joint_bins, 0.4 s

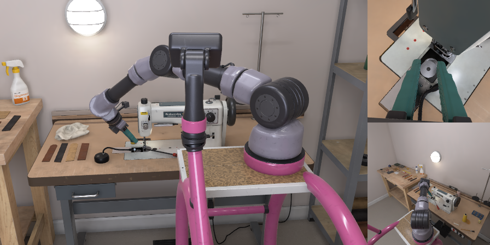R joints -41 80 19 53 147 -84 156, 797 351 54, 33 -48 -82, -82 -57 0, 24. Camera -789 279 822, 91 -9 -40, -10 -100 0

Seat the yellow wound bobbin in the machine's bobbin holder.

131 133 125 135 116 145 126 66
